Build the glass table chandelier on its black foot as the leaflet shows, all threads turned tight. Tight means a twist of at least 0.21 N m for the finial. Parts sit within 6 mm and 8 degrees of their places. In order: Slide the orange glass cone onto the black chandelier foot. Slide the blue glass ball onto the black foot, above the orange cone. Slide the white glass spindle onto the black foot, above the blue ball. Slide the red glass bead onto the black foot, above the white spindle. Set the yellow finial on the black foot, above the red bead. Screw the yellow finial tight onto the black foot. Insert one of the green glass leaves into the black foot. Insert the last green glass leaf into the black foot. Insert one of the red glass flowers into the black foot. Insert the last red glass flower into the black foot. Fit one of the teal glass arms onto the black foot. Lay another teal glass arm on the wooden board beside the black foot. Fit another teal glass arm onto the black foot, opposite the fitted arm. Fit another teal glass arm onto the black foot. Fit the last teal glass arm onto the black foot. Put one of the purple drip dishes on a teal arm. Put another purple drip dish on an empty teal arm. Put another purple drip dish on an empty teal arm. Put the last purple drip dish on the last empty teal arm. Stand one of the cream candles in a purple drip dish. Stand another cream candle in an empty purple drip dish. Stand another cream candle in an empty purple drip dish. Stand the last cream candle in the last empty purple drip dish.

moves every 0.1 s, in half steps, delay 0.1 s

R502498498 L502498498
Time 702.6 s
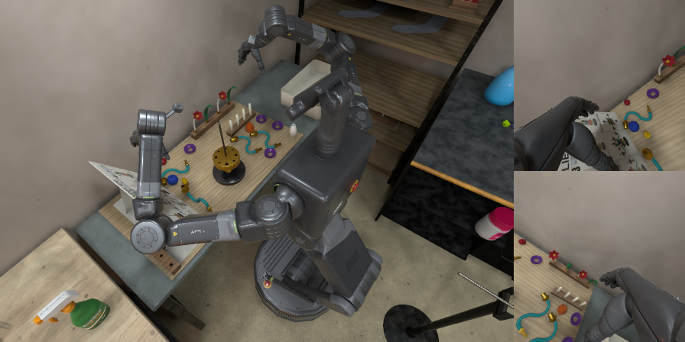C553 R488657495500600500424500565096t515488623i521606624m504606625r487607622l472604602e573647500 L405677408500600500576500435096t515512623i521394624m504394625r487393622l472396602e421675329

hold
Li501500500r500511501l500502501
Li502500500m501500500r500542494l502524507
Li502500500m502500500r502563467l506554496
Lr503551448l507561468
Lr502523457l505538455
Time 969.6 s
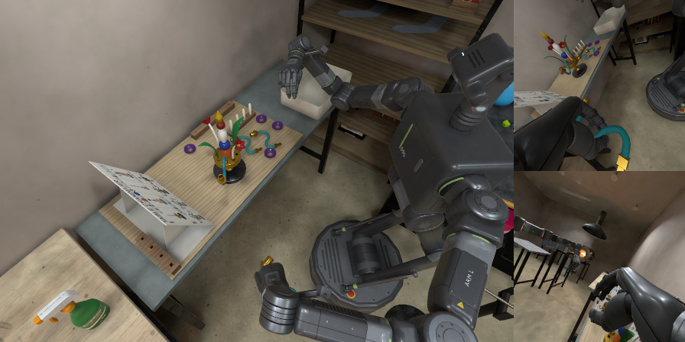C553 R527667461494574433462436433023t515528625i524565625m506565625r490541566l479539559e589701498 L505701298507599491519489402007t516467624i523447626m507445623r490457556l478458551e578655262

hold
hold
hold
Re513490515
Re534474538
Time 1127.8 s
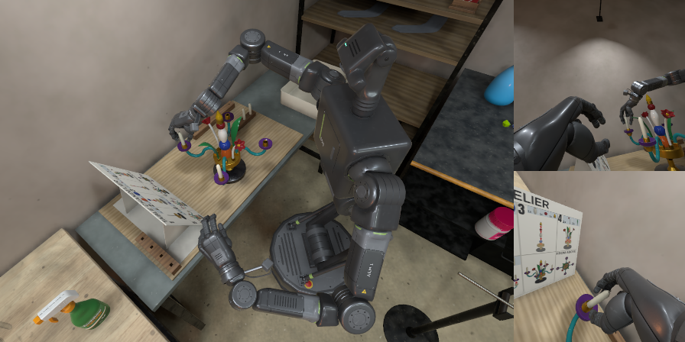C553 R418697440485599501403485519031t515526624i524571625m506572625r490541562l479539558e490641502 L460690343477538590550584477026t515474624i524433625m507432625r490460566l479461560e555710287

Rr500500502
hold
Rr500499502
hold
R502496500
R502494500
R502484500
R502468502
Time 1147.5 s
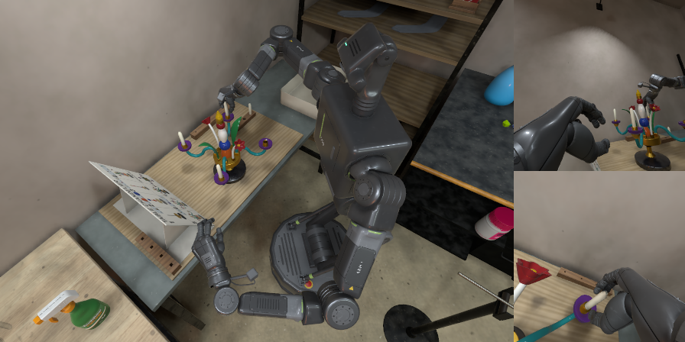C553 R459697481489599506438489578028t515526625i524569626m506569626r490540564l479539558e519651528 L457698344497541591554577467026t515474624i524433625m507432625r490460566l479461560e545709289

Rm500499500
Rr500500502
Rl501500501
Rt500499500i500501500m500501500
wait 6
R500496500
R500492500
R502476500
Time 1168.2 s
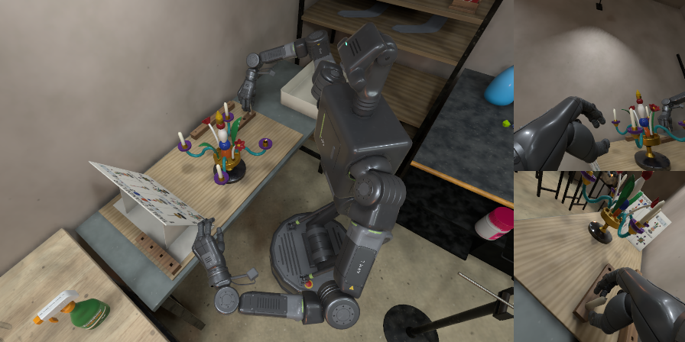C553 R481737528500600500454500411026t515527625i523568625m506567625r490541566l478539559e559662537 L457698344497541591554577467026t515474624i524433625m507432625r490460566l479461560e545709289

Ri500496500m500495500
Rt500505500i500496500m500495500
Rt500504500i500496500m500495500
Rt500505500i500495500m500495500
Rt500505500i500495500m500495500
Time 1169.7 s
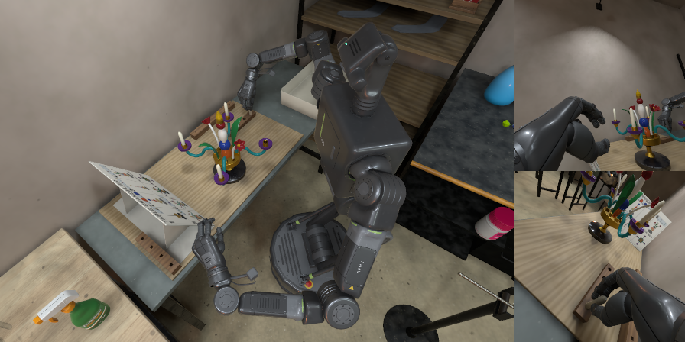C553 R481737528500600500453500411005t516537624i524557625m506557626r490541562l479539555e559662537 L457698344497541591554577467026t515474624i524433625m507432625r490460566l479461560e545709289

Rr500500497l500500498
hold
R500494498i498493498m500490496r500501497l500500498
R500476498
R500452496t501516494i498492497r499501498
R503424488498490502500m499490495r499501498l500501499
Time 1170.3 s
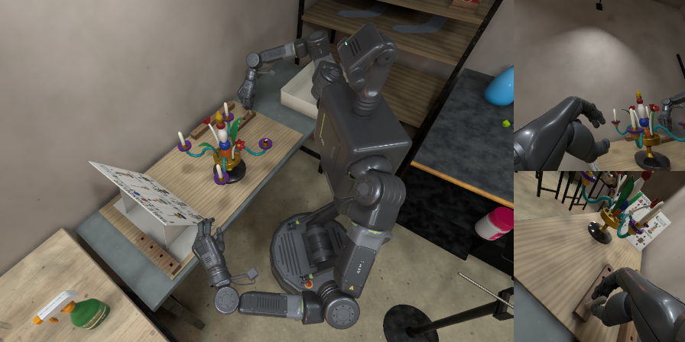C553 R481734528500600500453500412005t516537624i524557625m506557626r490541558l479540552e561662537 L457698344497541591554577467026t515474624i524433625m507432625r490460566l479461560e545709289

R503404478496476504500t501517494e510506499
R503394472494466504500t501518493m499489495r500501499l500501499
R504396466494462504500t501520493i498491497m500489495r500501499l500501499
R507404450494460502500
R511414432494458502500l500501500
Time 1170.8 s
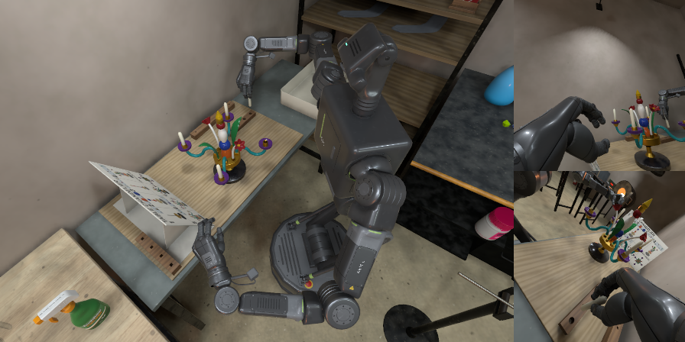C553 R482709522497600496476495403005t516537624i523556625m506557626r490543556l478541551e560662537 L457698344497541591554577467026t515474624i524433625m507432625r490460566l479461560e545709289

R516430417496458502500m499488494
R519442407496456502500
R519456401496456502500
R519464397498456500500
R521472393498456500500
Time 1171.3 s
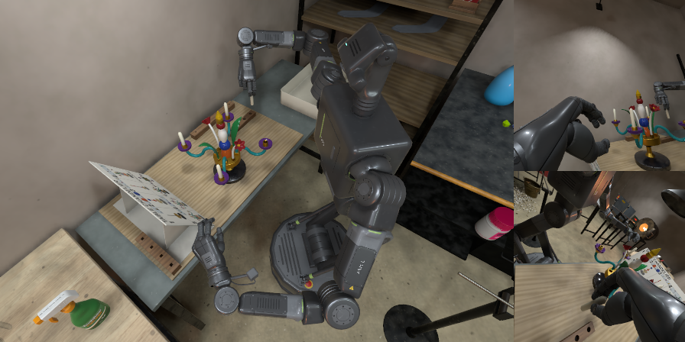C553 R487693497498600491519492402005t516537625i523556625m506557626r490543556l478542551e553659537 L457698344497541591554577467026t515474624i524433625m507432625r490460566l479461560e545709289

R521478393500456500500
R522482391500456500500
R522482391500456500500
R524482391500456500500
R523484393502456502500e415460476
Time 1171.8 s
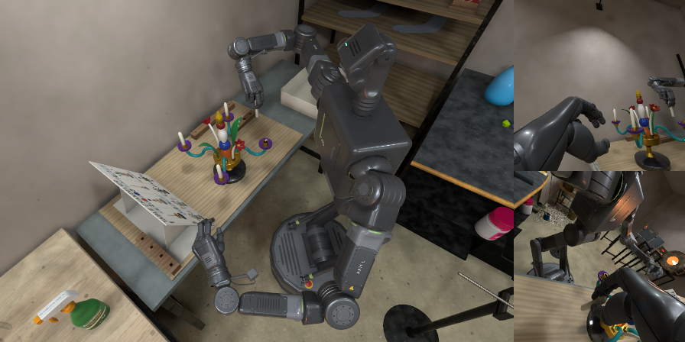C553 R492689472501600492553493415005t516537625i523556625m506557626r490543556l478542551e536653535 L457698344497541591554577467026t515474624i524433625m507432625r490460566l479461560e545709289

R521484393504456502500e404452465
R521482393504456502500e396448453
R521484399504460502500e401450443
R521484409504464504500
R513498439502476502500
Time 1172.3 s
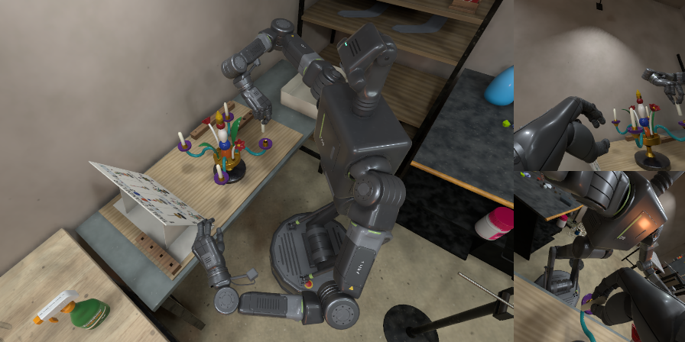C553 R498685443500600497583498444005t516537625i523556625m506557626r490543556l478542551e511640522 L457698344497541591554577467026t515474624i524433625m507432625r490460566l479461560e545709289

R508510468500486502500
R502512492
Rt500519492
hold
hold
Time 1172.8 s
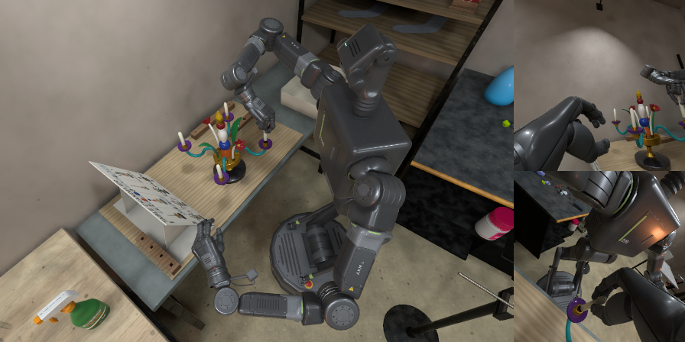C553 R499687439500600497586499449005t516537624i523556625m506557626r490543556l478542551e507639519 L457698344497541591554577467026t515474624i524433625m507432625r490460566l479461560e545709289

hold
Rt500519493m499492496l501499502
hold
hold
Rm500491496l501498501
hold
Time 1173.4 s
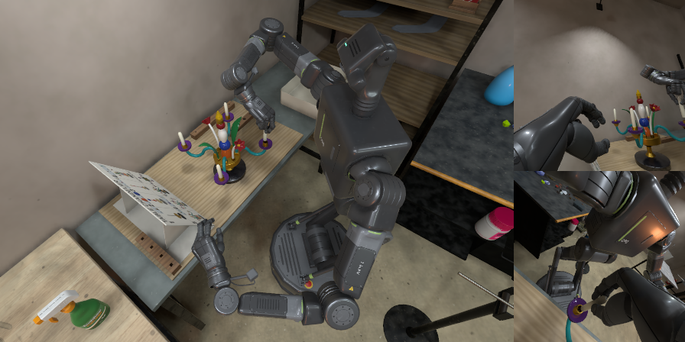C553 R499687439500600497586499449004t515538624i523556625m506558626r490543556l479540553e507639519 L457698344497541591554577467026t515474624i524433625m507432625r490460566l479461560e545709289

hold
hold
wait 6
R504506504498500498500
R504514506496500496500
R502512504
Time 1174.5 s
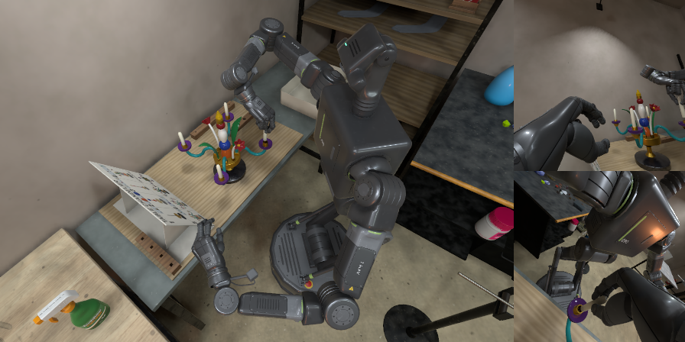C553 R499688440501600496586497449004t515538624i523556625m506558626r490543556l479539553e508640520 L457698344497541591554577467026t515474624i524433625m507432625r490460566l479461560e545709289

R500506502
R500504500
R502504500
R502504500
R502506500
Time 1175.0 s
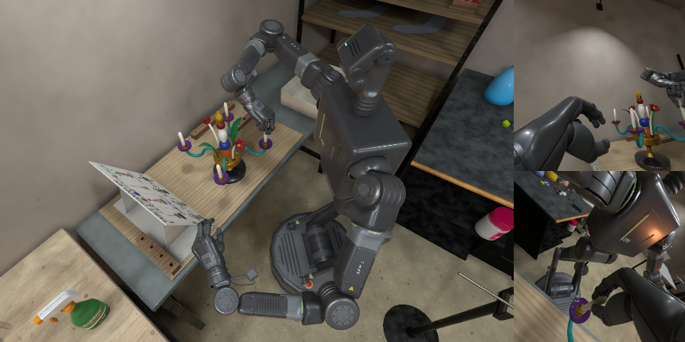C553 R499690440502600496586496449004t515538624i523556625m506558626r490543556l479539553e508641520 L457698344497541591554577467026t515474624i524433625m507432625r490460566l479461560e545709289

R502508500
R502508500
R502508500
R502508500
hold
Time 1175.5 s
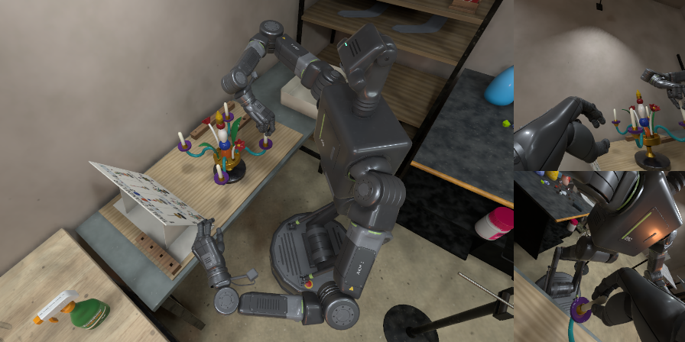C553 R499692440502600496586496449004t515538624i523556625m506558626r490543556l479539553e507642520 L457698344497541591554577467026t515474624i524433625m507432625r490460566l479461560e545709289

R500504502
hold
hold
hold
R502506500
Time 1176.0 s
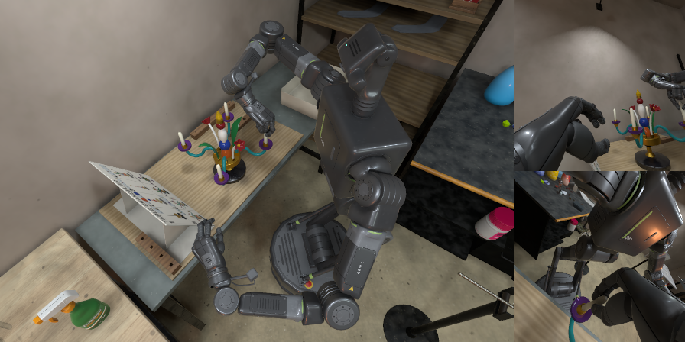C553 R499692440502600496586496449004t515538624i523556625m506558626r490543556l479539553e507642520 L457698344497541591554577467026t515474624i524433625m507432625r490460566l479461560e545709289

R502510500
R502516502
R500522502
R500522502
R500520500
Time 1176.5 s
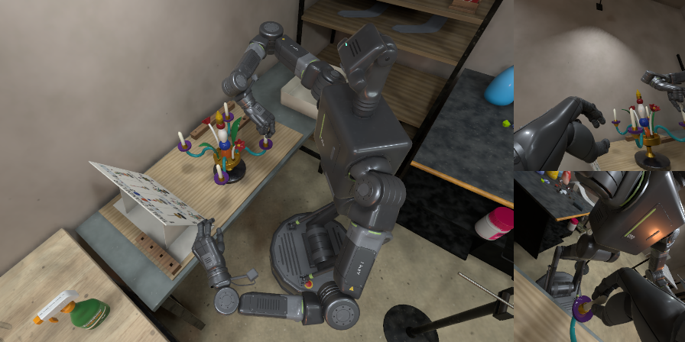C553 R499695440502600495586496449004t515538624i523556625m506558626r490543556l479539553e507643520 L457698344497541591554577467026t515474624i524433625m507432625r490460566l479461560e545709289

R500514500
hold
hold
R498510502500500494500
R494510502499500490500
R492510502499500486500
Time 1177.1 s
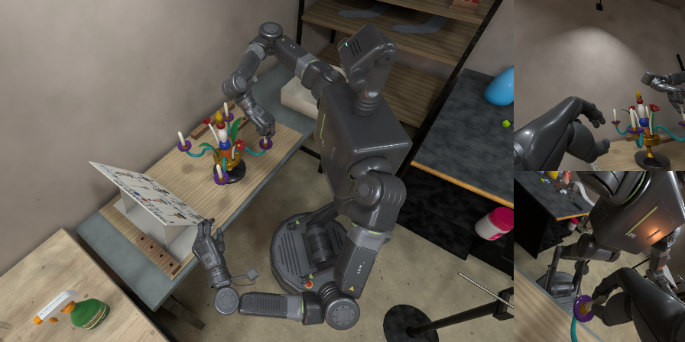C553 R499696440505600495586493449004t515538624i523556625m506558626r490543556l479539553e506644520 L457698344497541591554577467026t515474624i524433625m507432625r490460566l479461560e545709289

R490510501501500486500
R492510502501500488500
R492510502500500492500
Rl500499501e494494494
hold
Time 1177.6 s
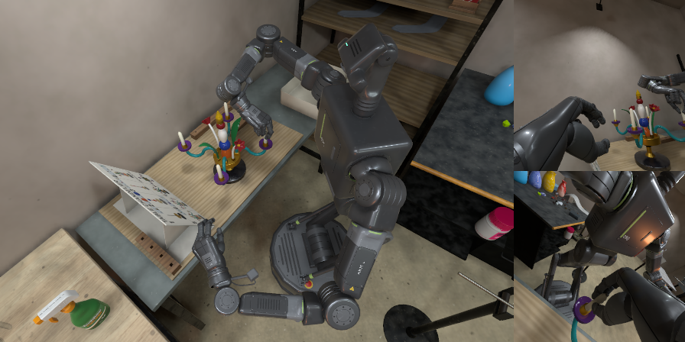C553 R498696440514599495585485449004t515540624i524558626m506559626r490543556l479539553e504645518 L457698344497541591554577467026t515474624i524433625m507432625r490460566l479461560e545709289

Rm500492497
Ri498492497
hold
Rt500515494i498491497
hold
Rt500507498i499495499m500495499
Rt500499500i500499500m500499500
Ri500501500m500501500
Rt500498500i499501499m500501499
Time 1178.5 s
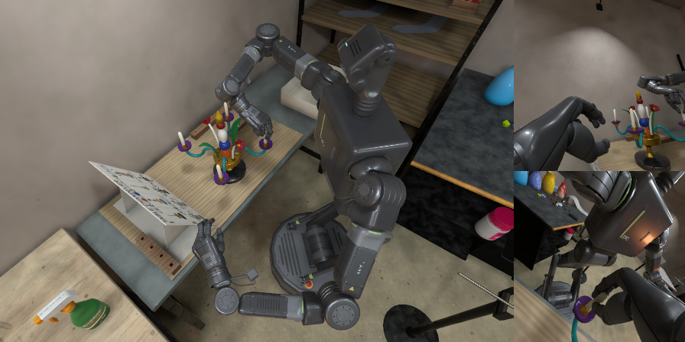C553 R498696440514599495585485449006t515540624i525561627m506561627r490543556l478538554e504644518 L457698344497541591554577467026t515474624i524433625m507432625r490460566l479461560e545709289

Rt500498500i499502499m500502499
Rt500497500i499502500m500502500
Rt500490500i500507499m500507499r500500503l500500502
R502498500t500488500i500509499m500509498r500499504l500500503
Rt500489501m500505499r500497505l501500502
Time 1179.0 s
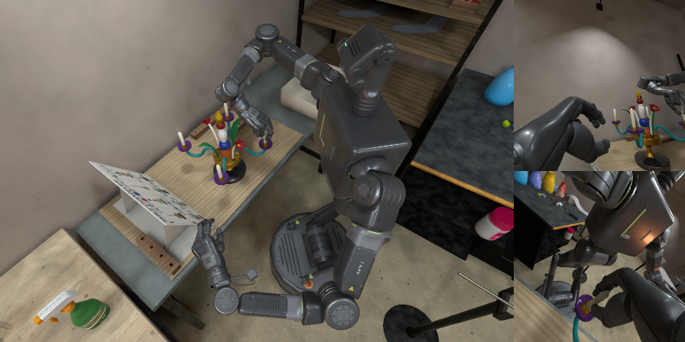C553 R497697440514599495585485449019t515533623i524567626m506567626r490543558l478538555e504644518 L457698344497541591554577467026t515474624i524433625m507432625r490460566l479461560e545709289

Ri500502500r500498505l501500502
Ri500498500m500499500r500500504l501500502
Rm500499500r500501503
Rm500499500r500500502
Rr500500502l500501501
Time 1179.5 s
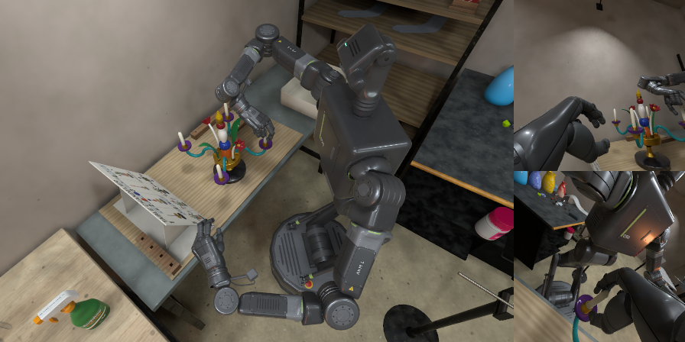C553 R498697440514599495585485449030t515524624i524569625m506570625r490541565l479538558e504644518 L457698344497541591554577467026t515474624i524433625m507432625r490460566l479461560e545709289

hold
Rr500500501l500501501
hold
R504496500
R510490503
R518480505
R518464499
R509446488
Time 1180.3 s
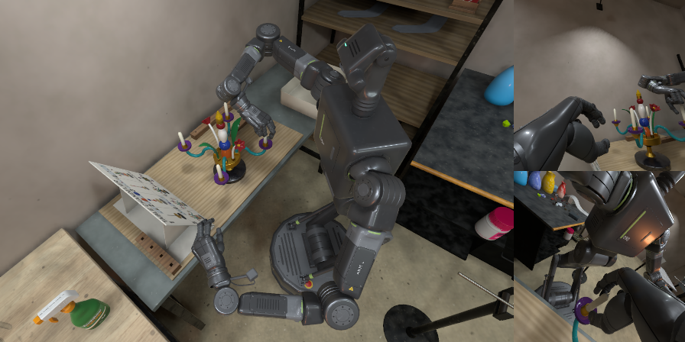C553 R500693440514599495585486449030t515524624i524569625m506570625r490541566l478539559e506643519 L457698344497541591554577467026t515474624i524433625m507432625r490460566l479461560e545709289

R495428476
R482412465498498500500
R476402459492496500500e474456465
R476398459484492499500e476460465
R478396461478490499500e480464467
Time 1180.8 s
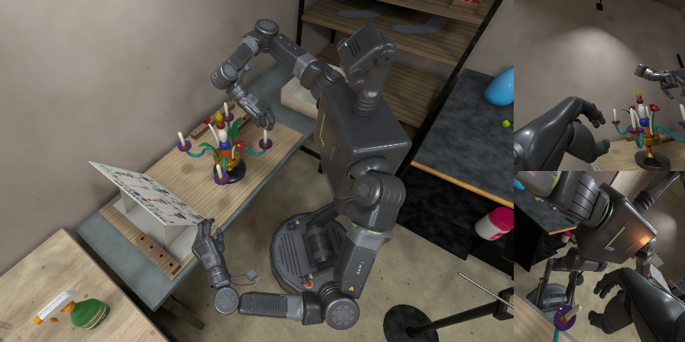C553 R496674432514599491586484451030t515524624i524569625m506570625r490541566l478539559e500634512 L457698344497541591554577467026t515474624i524433625m507432625r490460566l479461560e545709289

R478398463474490499500e480474469
R480396465474492499500e478484469
R482396465474494501500e472502469
R488398467474498501500e470512468
R495398472476502501500e470518468
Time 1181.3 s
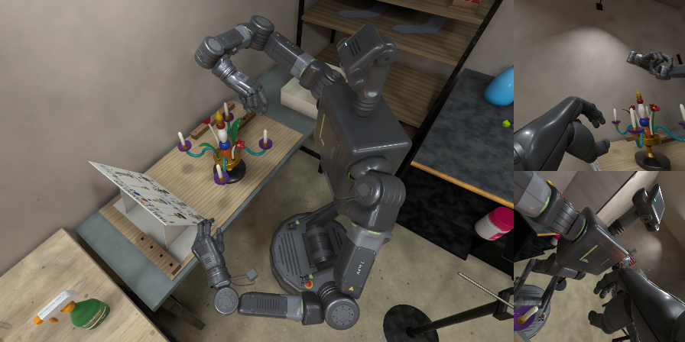C553 R490644421515594469589473463030t515524624i524569625m506570625r490541566l478539559e494632504 L457698344497541591554577467026t515474624i524433625m507432625r490460566l479461560e545709289

R509412482480504501500e477520479
R524438499484504501500e490520495
R543470520486504501500e507536524
R560504541484506501500e523562551
R565536553482510501500e541582568
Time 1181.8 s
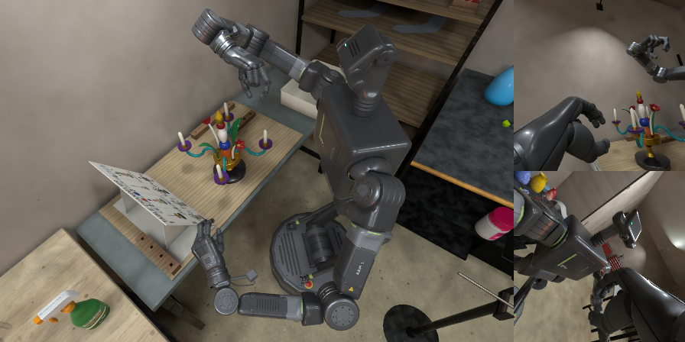C553 R496630420513589456588469464030t515524624i524569625m506570625r490541566l478539559e493640506 L457698344497541591554577467026t515474624i524433625m507432625r490460566l479461560e545709289

R561566559484512501500e564590583
R551586555484514503500
R538598548486516505500
R528602541490516503500
R518604535492516504500
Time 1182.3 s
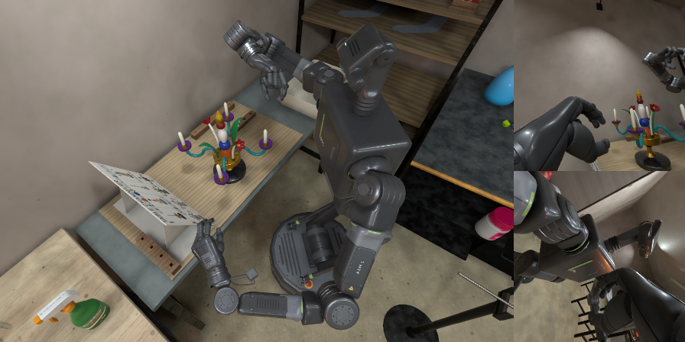C553 R508650434504582442584466458030t515524624i524569625m506570625r490541566l478539559e518657528 L457698344497541591554577467026t515474624i524433625m507432625r490460566l479461560e545709289

R510606531494518506500
R505608528498518506500
R503608528502518506500
R501608526504520508500e579468512
R499610524506520508500
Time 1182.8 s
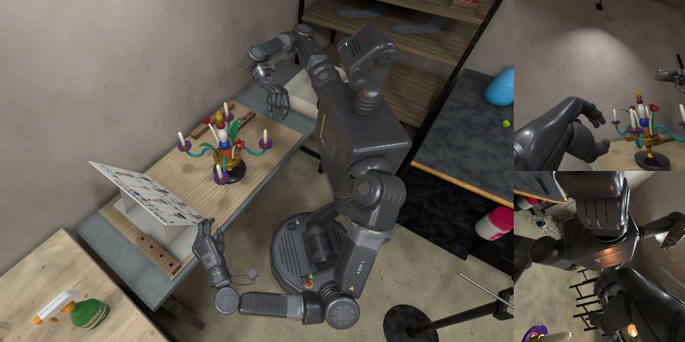C553 R510681442489580441577469444030t515524624i524569625m506570625r490541566l478539559e546651537 L457698344497541591554577467026t515474624i524433625m507432625r490460566l479461560e545709289

R499608524508518508500
R499602522510516507500
R497598520512516507500
R493578512510510507500
R488550499
